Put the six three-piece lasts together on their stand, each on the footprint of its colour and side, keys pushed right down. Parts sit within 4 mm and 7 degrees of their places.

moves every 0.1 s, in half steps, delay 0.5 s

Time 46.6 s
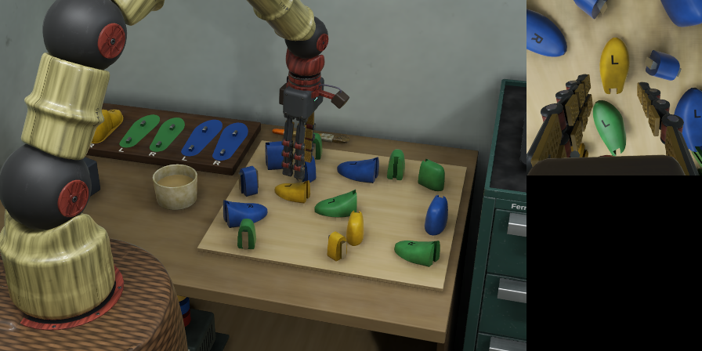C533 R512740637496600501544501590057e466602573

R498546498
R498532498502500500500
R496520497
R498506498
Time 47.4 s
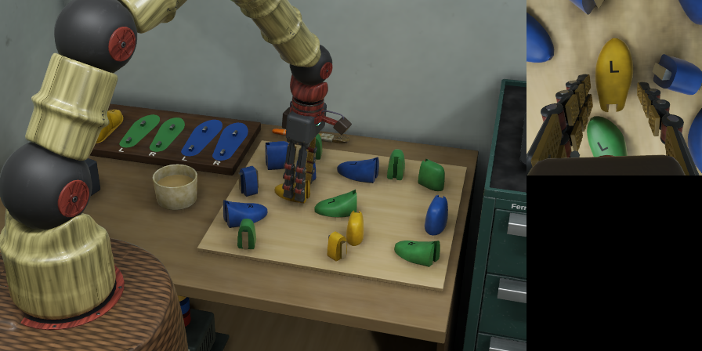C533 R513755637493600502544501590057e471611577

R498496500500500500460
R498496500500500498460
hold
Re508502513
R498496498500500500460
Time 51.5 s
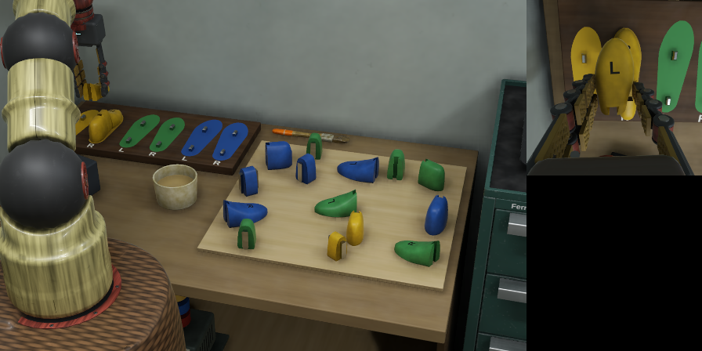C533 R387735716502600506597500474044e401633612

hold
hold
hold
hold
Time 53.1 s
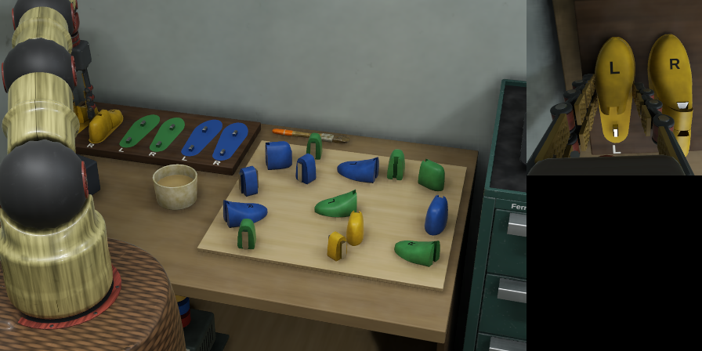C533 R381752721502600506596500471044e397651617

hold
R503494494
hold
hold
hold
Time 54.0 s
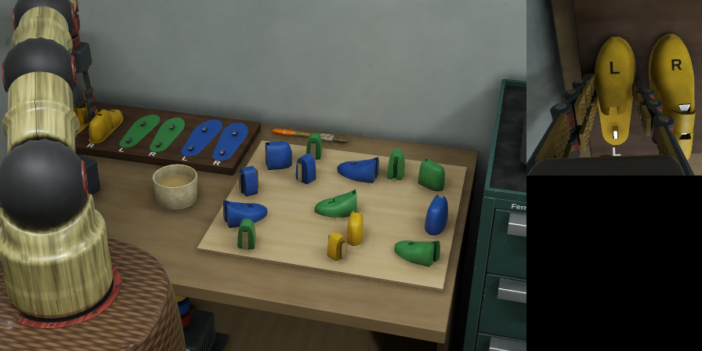C533 R381752721502600506596500471044e398650617

hold
hold
R503494494
R501484494
R500468498
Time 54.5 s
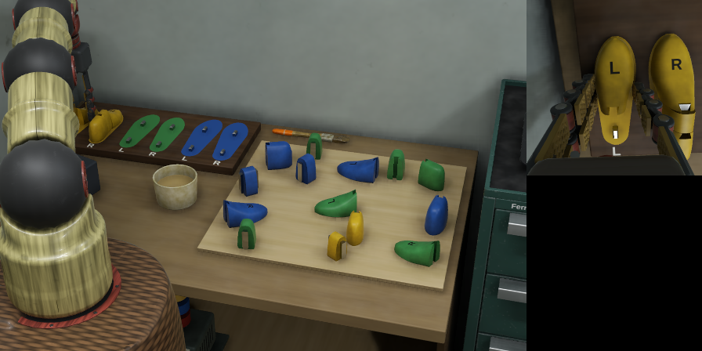C533 R381752721502600506596500471045e397650617

R505440495
R514414486
R536406468
R561420451
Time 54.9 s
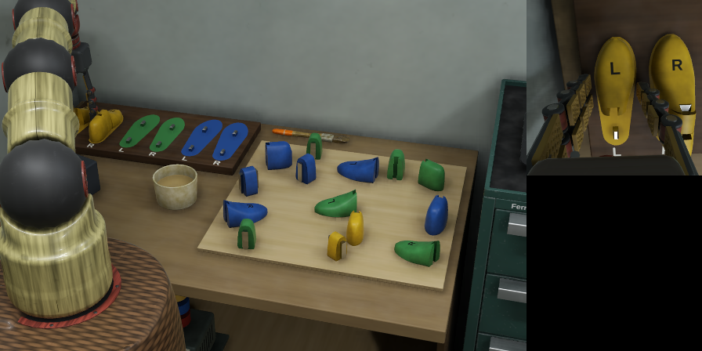C533 R381752721502600506596500471055e398650617

R581444436
R592462427498500502500
R599474422496498501500
R603486419
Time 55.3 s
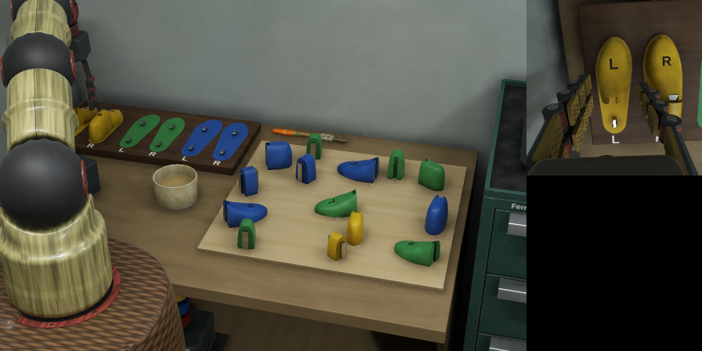C533 R383740720502600507596500471055e399637613

R605492419498498500500
R605496419498496500500
R605496419
R605498419496498499500
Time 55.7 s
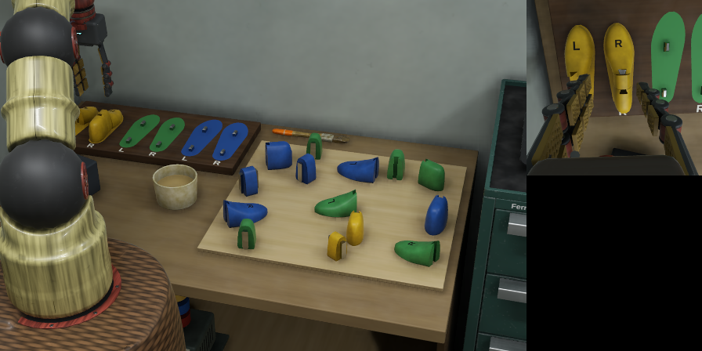C533 R399730707501600507596501471055e409616604

R605498419496498499500
R603498419
R603498419498498500500
R606498417
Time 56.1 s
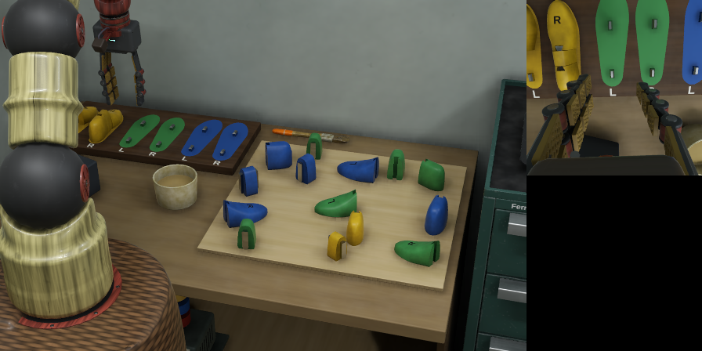C533 R420729690501600506596501474055e420604594

R606498417496498497500
R605498419496496497500
R605498419
R605498419498498500500
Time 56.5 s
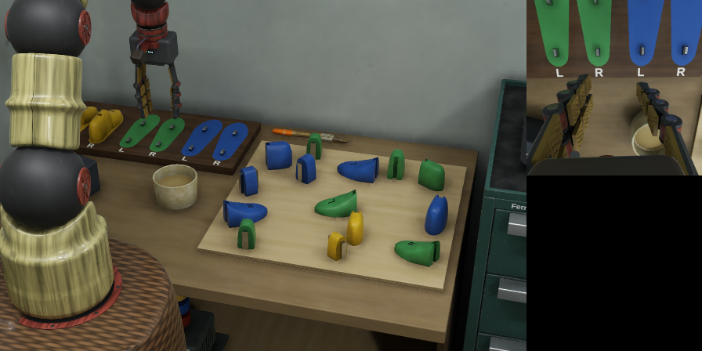C533 R442729674500600505597501475055e430596585

R605498419
R605498419496498499500
R605498419
R605498419496498499500
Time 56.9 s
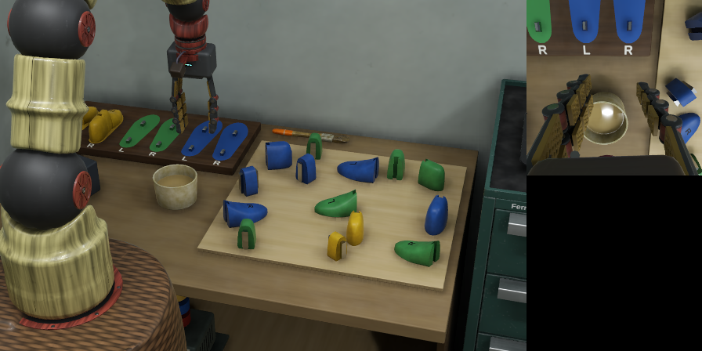C533 R463729657500600503597501477055e440592576

R605498421
R603498419498498498500
R603500419498496498500
R603502419
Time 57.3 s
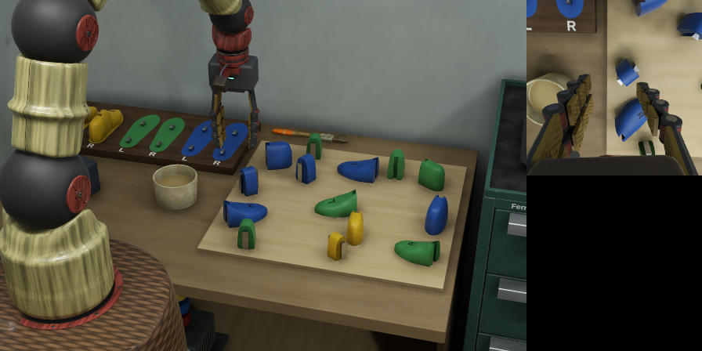C533 R485730641499600502598501478055e450590568

R603506421496498499500
R601512422
R594520428
R579530438
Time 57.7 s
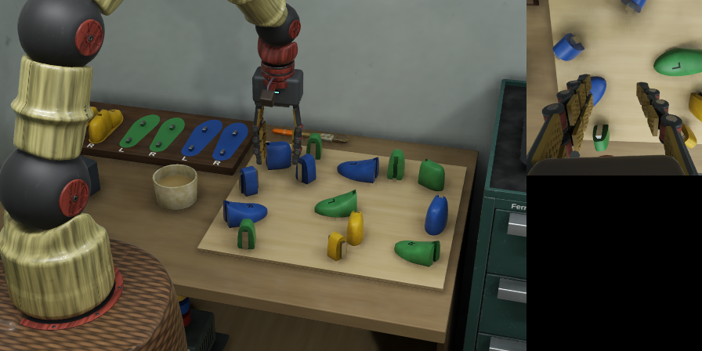C533 R506730624499600502598501480055e460589561

R558534455
R531532476
R511522491
hold
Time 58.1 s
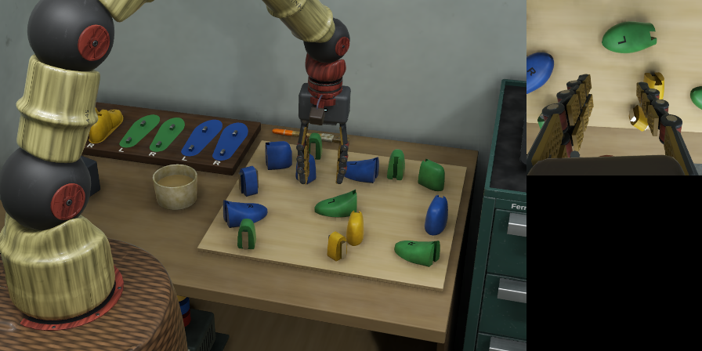C533 R527732608498600500598502481055e471592555

R498500500
R498496500
hold
R498502500500498500500
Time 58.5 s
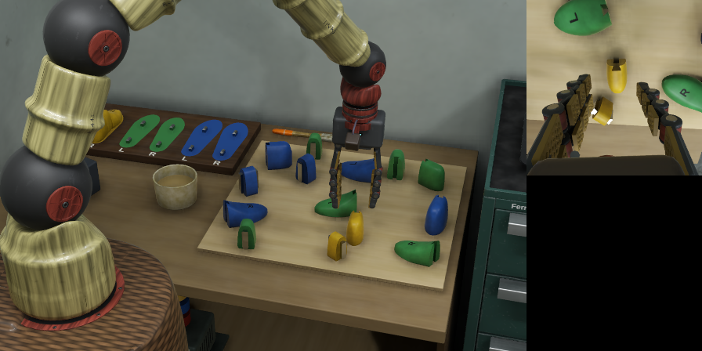C533 R538739600498600500598502481055e478597554

R498516500
R498534500
R498550500
R498554498
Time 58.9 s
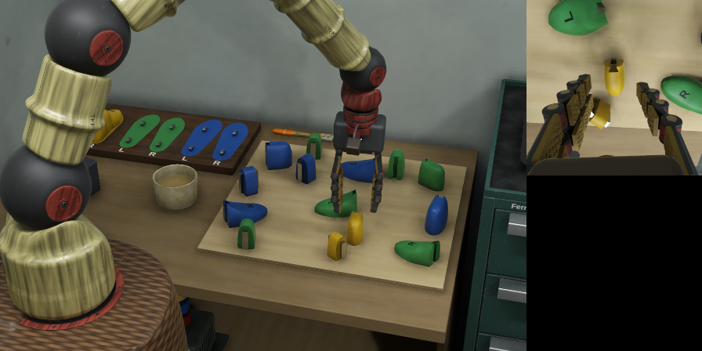C533 R538740600499600500598501481055e478597554

R498540498502500498500
R498522498
R496506497
hold
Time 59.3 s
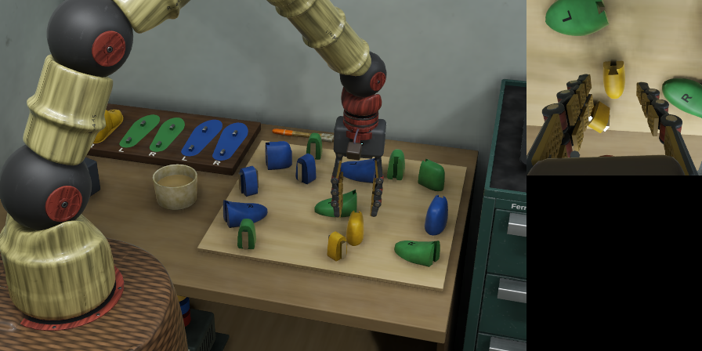C533 R538745600499600500598501482055e480601556

hold
hold
R498498500500500500460
R498496500500500500460
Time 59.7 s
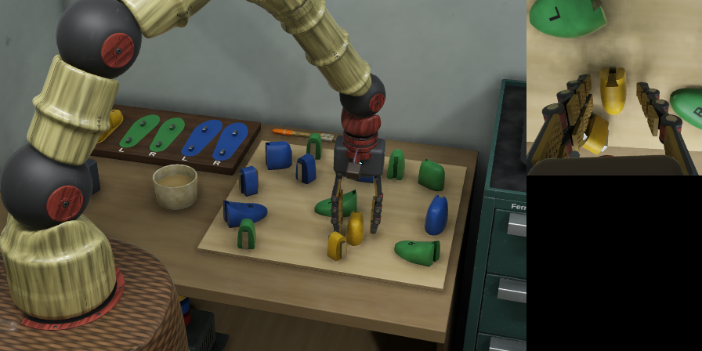C533 R538753600499600500598501482055e482605558

R498496500500500500460
hold
R498496498500500500460
R498496498500500500460
R498496498500500500467
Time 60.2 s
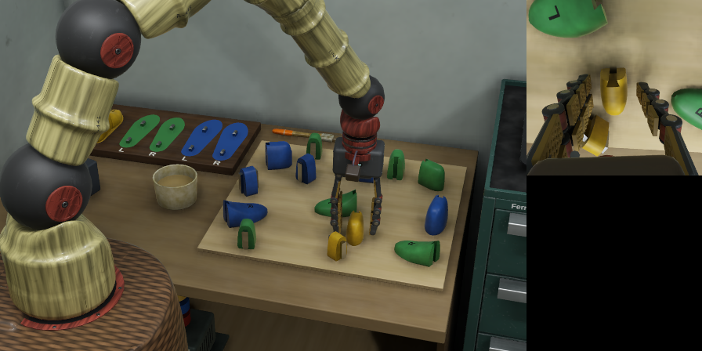C533 R538754600499600500598501482055e482605558

hold
hold
hold
R496490499
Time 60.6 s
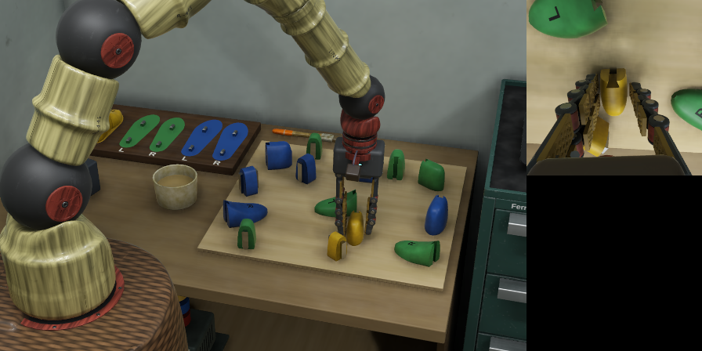C533 R538753600499600500598501482032e483605558

R494476501
R485456508
R463432523
R437424538
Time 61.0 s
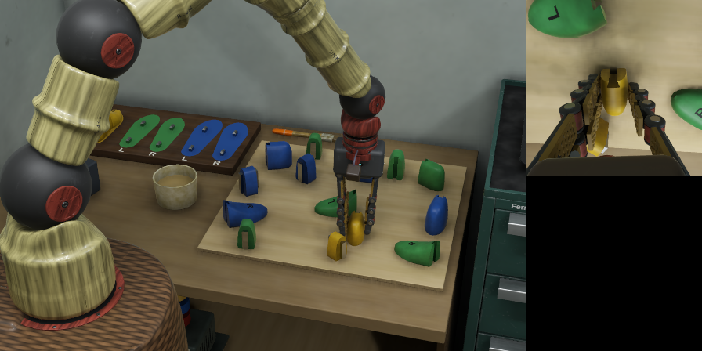C533 R538754600499600500598501482031e483605558

R412434553
R399454561
R396468567500502500500
R394478567
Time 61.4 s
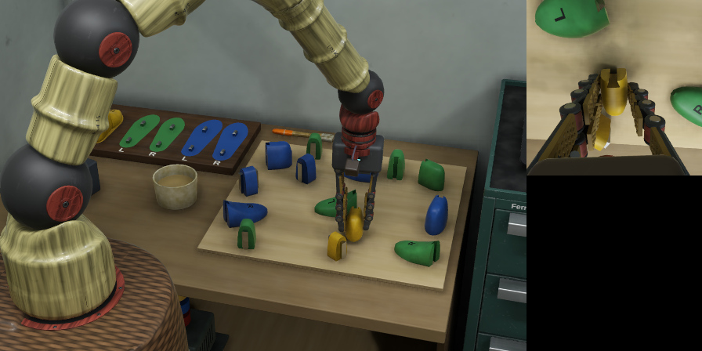C533 R536748601499600500598501482031e478600557

R392484569502502502500
R390488568502502502500
R390490568502504502500
R390492568
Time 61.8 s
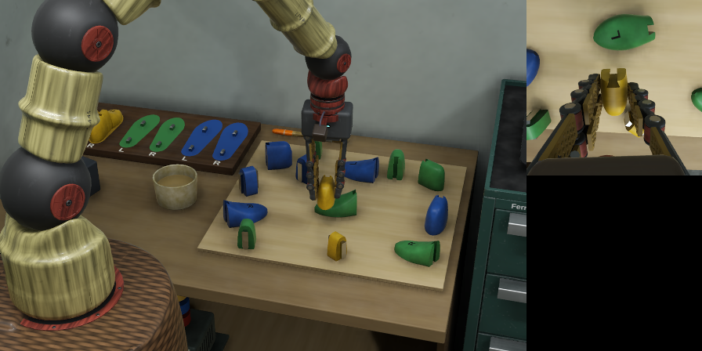C533 R518737612500600500598500482031e465592560

R390490568
R392490569500502502500
R392490569
R392492569502504502500
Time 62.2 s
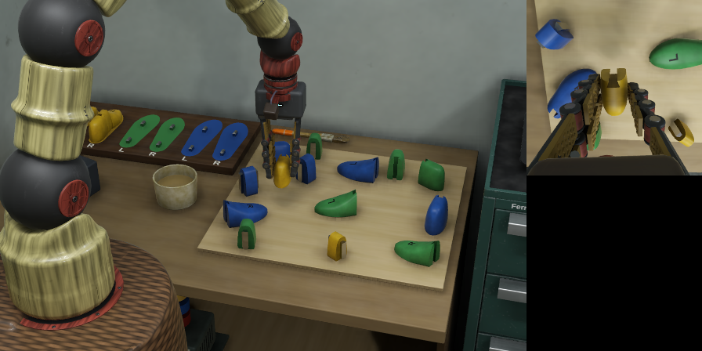C533 R497734627500600500598500480031e453590566

R392492569
R392490569
R392490567502502502500
R394492567
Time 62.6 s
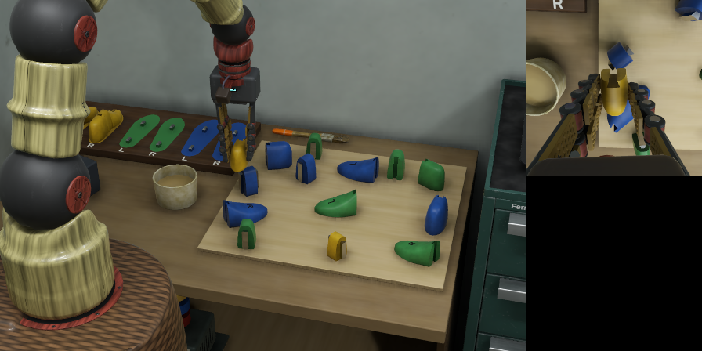C533 R475732641500600499598500478031e443590572

R394490569502502502500
R394492569
R394490567502504500500
R395490565
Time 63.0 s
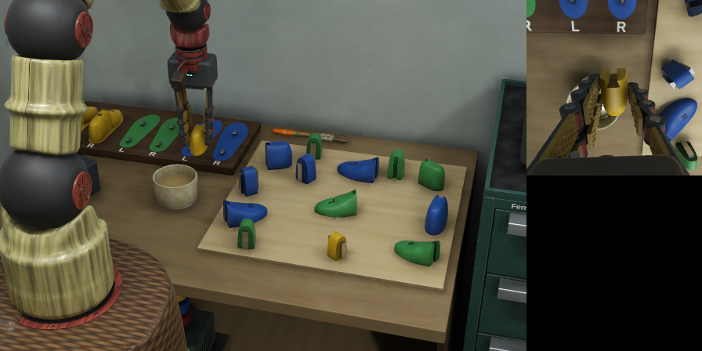C533 R453731655500600500597500477031e433593579

R394490567502502502500
R396490567500502502500
R396492567
R397496565502502502500
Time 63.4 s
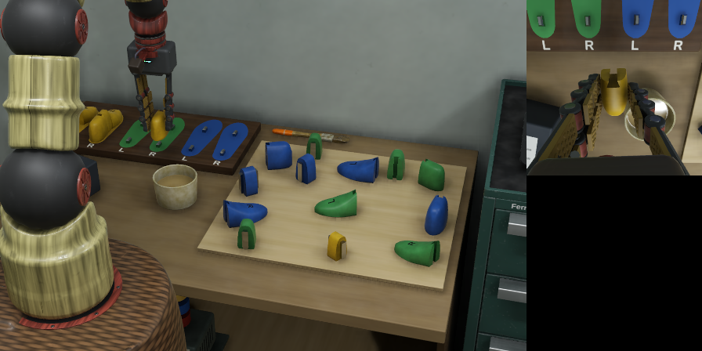C533 R431730670500600500597500476031e422597587

R395502565
R397510563502502502500
R401526562502502500500
R416544554
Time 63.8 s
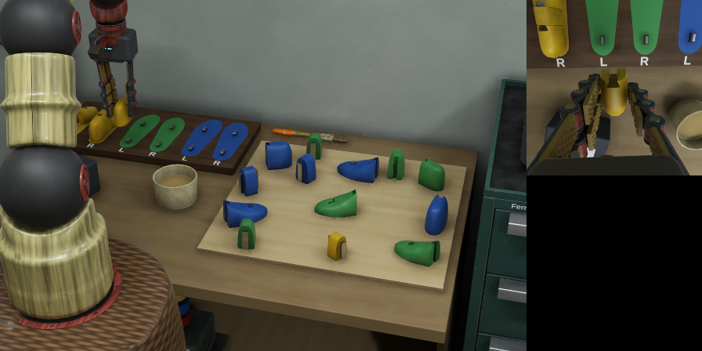C533 R409729684500600499596499473031e412606595

R441558537
R467558522
R489544507
R500524500
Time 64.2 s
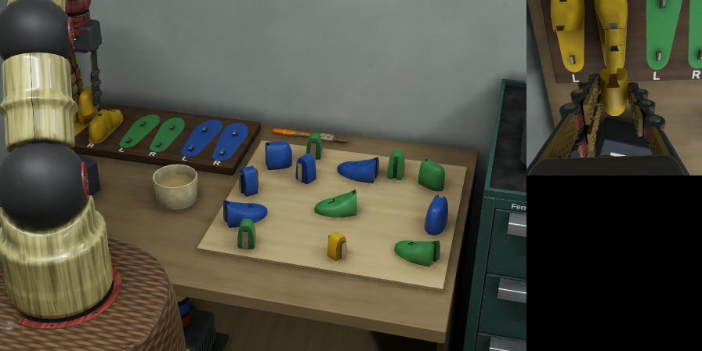C533 R387730698500600499596500472031e401619605

R504508497
hold
hold
hold
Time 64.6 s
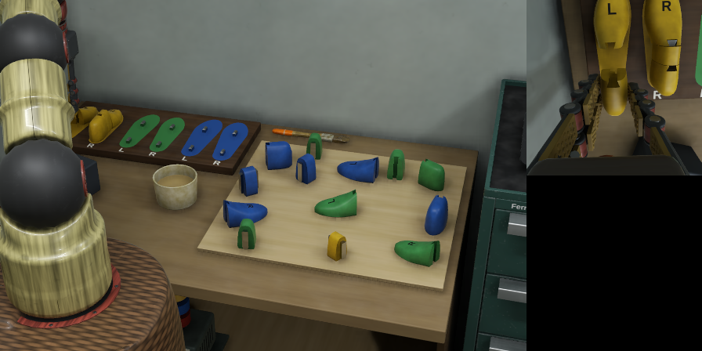C533 R376743706500600499596499472031e396632610

hold
hold
R505494495
hold
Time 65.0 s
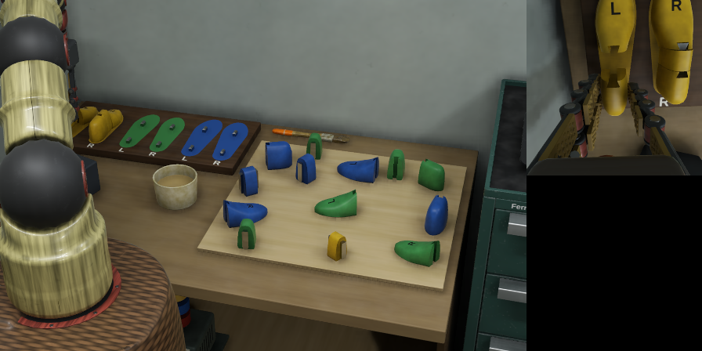C533 R376745706500600500596500472031e396633610

R505494495
hold
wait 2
R500502498
R502510498502502502500
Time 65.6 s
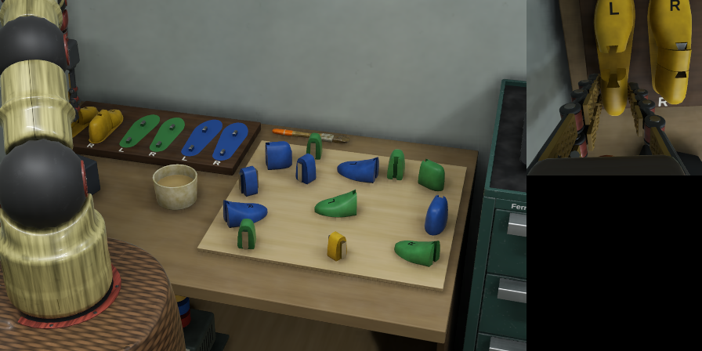C533 R377745706500600500596500472031e396633610

R503514496
R503514496
R500512498
R501514496
hold
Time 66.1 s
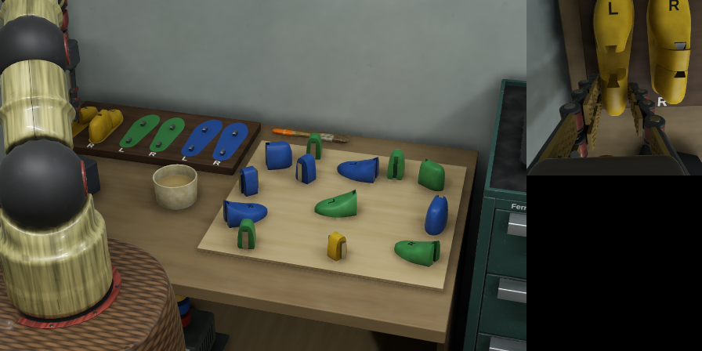C533 R377746706500600500596500472031e396633610

hold
hold
R502496498500500500511
hold
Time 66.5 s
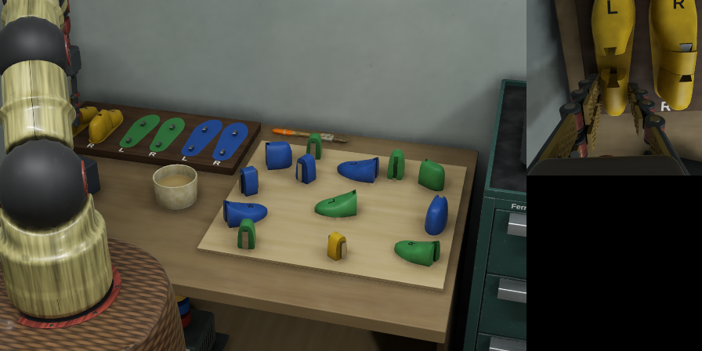C533 R377750706499600501596501471031e396635611

hold
hold
hold
R501496496
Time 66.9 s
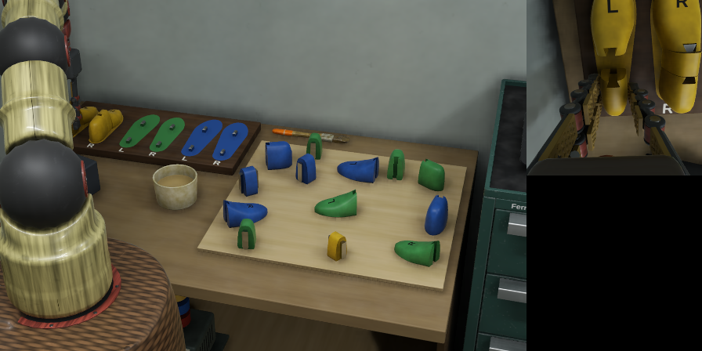C533 R377751706499600501596501471031e396635611

R501488496
R501470496
R505448493
R514432486
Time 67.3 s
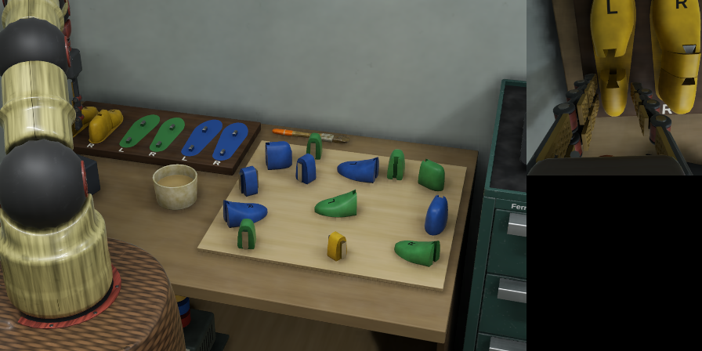C533 R377751706499600501596501471042e396636611

R536432468500498500500
R565440448500496500500
R590458431498492500500
R599472422498486500500
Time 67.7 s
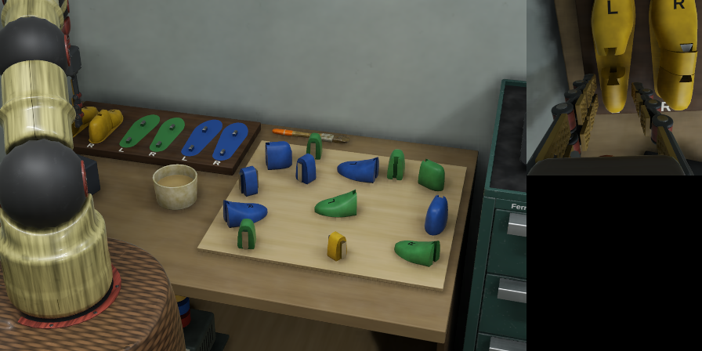C533 R377746706499600501596501471042e397632610

R601484420498482500500
R601488418500478500500
R601492418500478498500
R601494418498478498500
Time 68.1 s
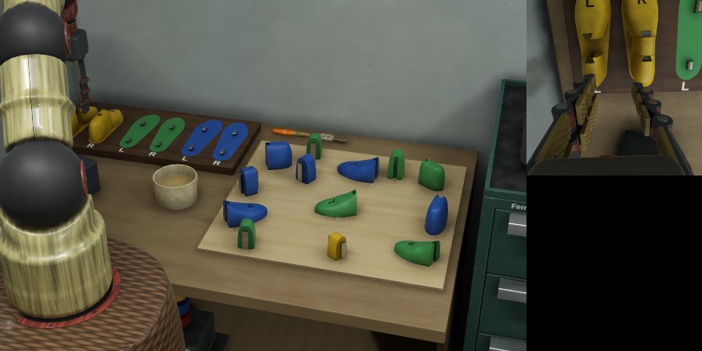C533 R388735697499600501597501474042e403616602

R601496418498478498500
R603494421498478498500
R603494419498478498500
R603494421498478500500
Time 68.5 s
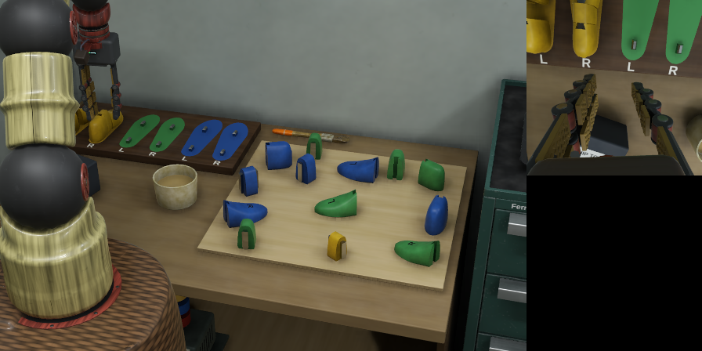C533 R409732680499600502599502488042e413603592

R601496418498478500500
R601496418498478498500
R601496418498478498500
R601494420498480498500
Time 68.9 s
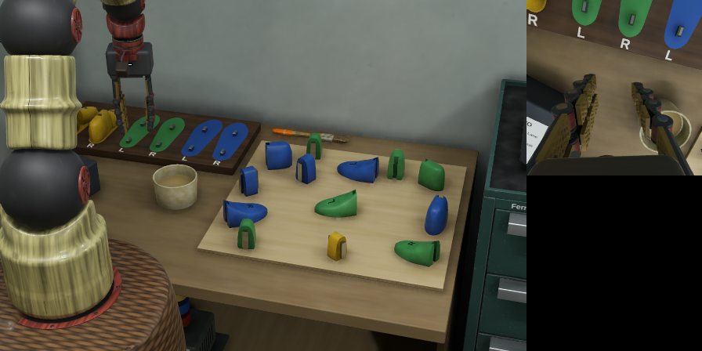C533 R429732664499600501600501504042e423594582

R603494421500480498500
R603496419500478498500
R603496419498478498500
R601496420498478498500
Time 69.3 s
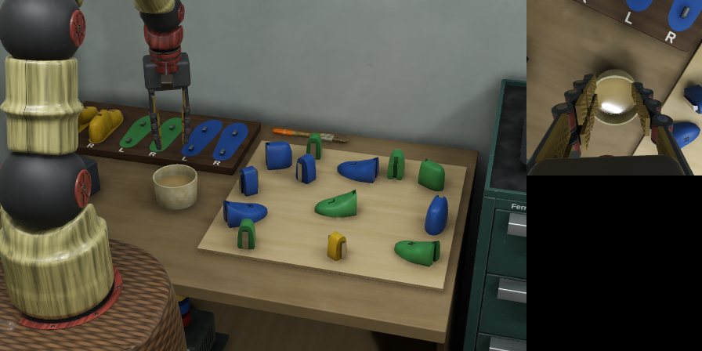C533 R450731647499600501598501520042e433589573

R601494420498478498500
R601494420498478498500
R601496418498478498500
R603496421498480498500
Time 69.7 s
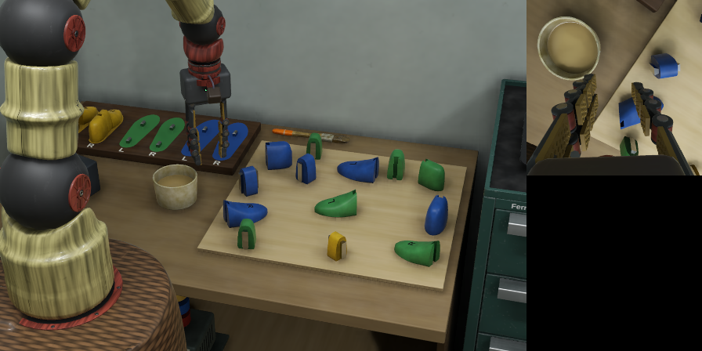C533 R471731631499600501594501534042e442586564

R603496421498480498500
R603498421498478498500
R601504420498480498500
R599510422498484498500
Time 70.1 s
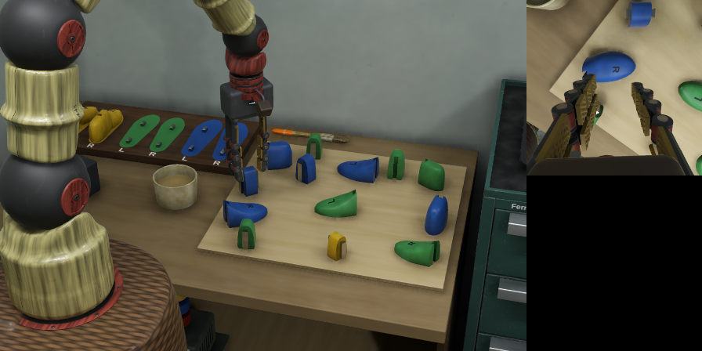C533 R491731615499600501587501549042e450584556

R590520431498488498500
R572530443
R550534460
R525530479
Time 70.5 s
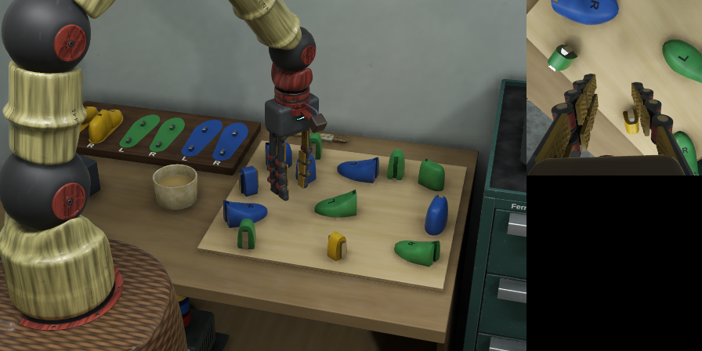C533 R512731598499600500579501561042e460585549

R509518493500500498500
hold
hold
hold
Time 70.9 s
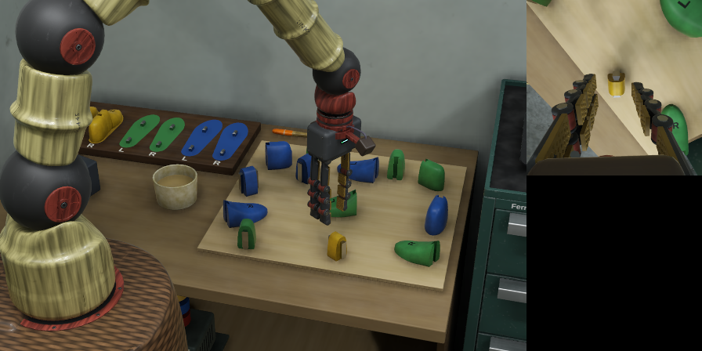C533 R527737586498600500576501565042e470589546

R500498500
R500500500
R498508500
R496518499
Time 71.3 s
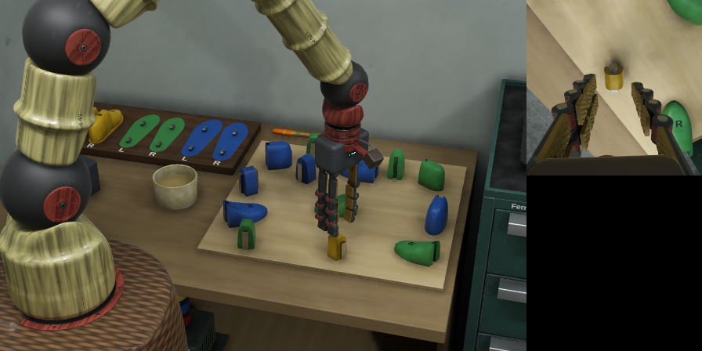C533 R528740585499600500576501565042e472591546

R496534497
R498542498
R498536498
R498520500
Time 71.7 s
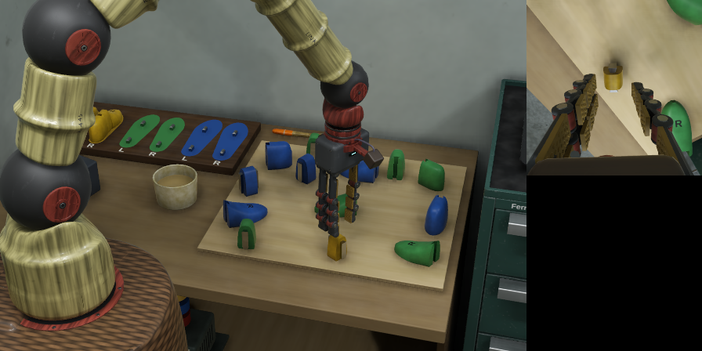C533 R529741586499600500576501565042e472592547

R498506500
hold
hold
hold
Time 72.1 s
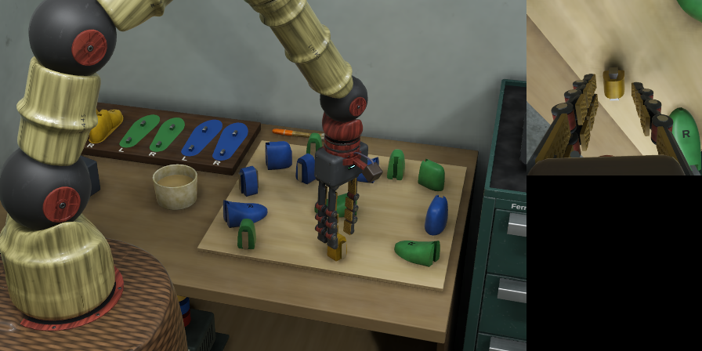C533 R528749585499600500576501565042e476596549

hold
R496496499
R494498501
hold
hold
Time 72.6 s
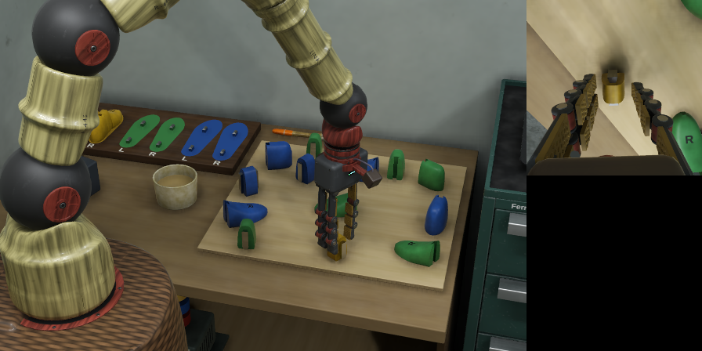C533 R528750586499600500576501565042e476597549

hold
R498496498498500500460
R498496498498500500460
R498496500500500500460
hold
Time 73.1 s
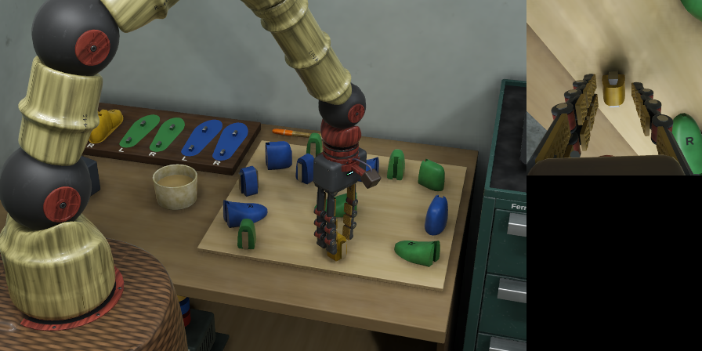C533 R528750586499600500576501565042e476597550

hold
R496496497500500500460
hold
hold
hold
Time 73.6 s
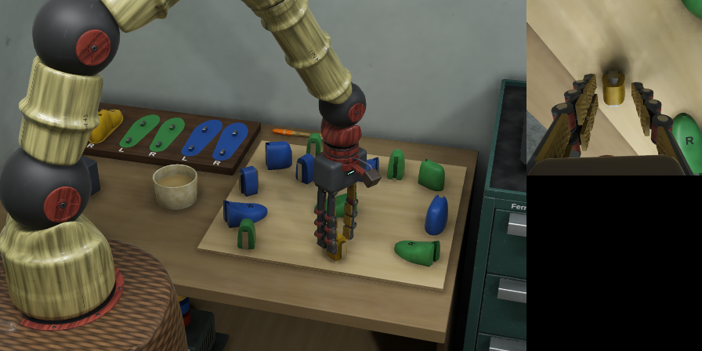C533 R528750586499600499576501565042e476597550

hold
hold
hold
R498488500
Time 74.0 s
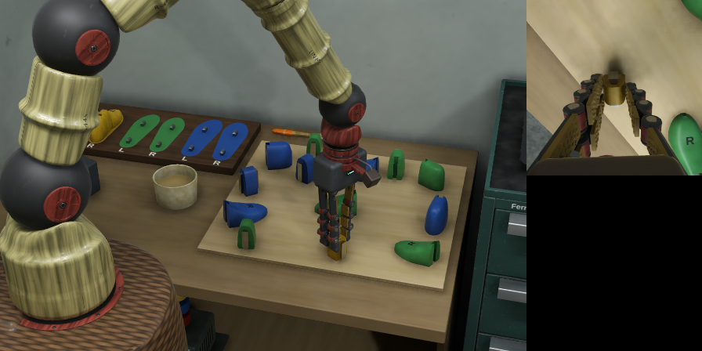C533 R528750586499600499576501565026e476597550

R496474501
R484452512
R462432529500502500500
R439426549500506500500
